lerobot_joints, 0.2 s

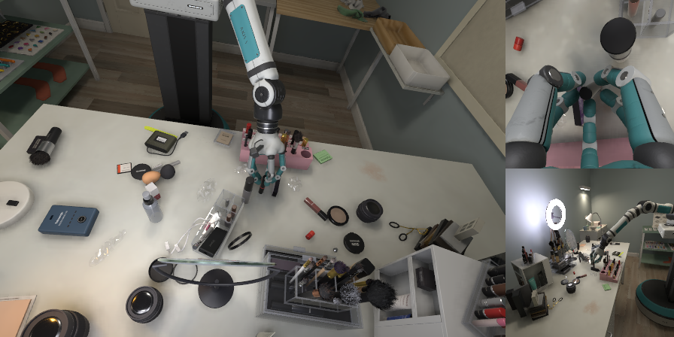R joints -37 71 59 -26 25 -137, 726 446 78, 48 13 -87, -84 -23 -49, 28, tips 0 -22 147, 22 -7 147, 13 18 147, -13 18 146, -21 -7 147. Torso joints 720. Base. Camera 1131 347 661, -60 8 -80, -5 99 14
{"j1.pos": -37.1, "j2.pos": 70.8, "j3.pos": 58.8, "j4.pos": -25.9, "j5.pos": 24.7, "j6.pos": -136.8, "grip.pos": 18, "thumb_x.pos": 0.0, "thumb_y.pos": -21.8, "thumb_z.pos": 146.8, "index_x.pos": 21.5, "index_y.pos": -7.2, "index_z.pos": 146.6, "middle_x.pos": 13.3, "middle_y.pos": 18.1, "middle_z.pos": 146.5, "ring_x.pos": -13.2, "ring_y.pos": 17.8, "ring_z.pos": 146.2, "little_x.pos": -21.1, "little_y.pos": -7.1, "little_z.pos": 146.6, "t1.pos": 719.9, "forward.pos": 0.0, "left.pos": 0.0, "turn_left.pos": 0.0}

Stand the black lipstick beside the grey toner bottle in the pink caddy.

{"j1.pos": -37.1, "j2.pos": 70.8, "j3.pos": 58.8, "j4.pos": -26.0, "j5.pos": 24.7, "j6.pos": -136.8, "grip.pos": 12, "thumb_x.pos": 0.0, "thumb_y.pos": -17.3, "thumb_z.pos": 146.8, "index_x.pos": 16.6, "index_y.pos": -5.4, "index_z.pos": 146.5, "middle_x.pos": 10.4, "middle_y.pos": 14.2, "middle_z.pos": 146.5, "ring_x.pos": -10.3, "ring_y.pos": 14.9, "ring_z.pos": 146.2, "little_x.pos": -16.3, "little_y.pos": -5.2, "little_z.pos": 146.6, "t1.pos": 719.9, "forward.pos": 0.0, "left.pos": 0.1, "turn_left.pos": 0.0}
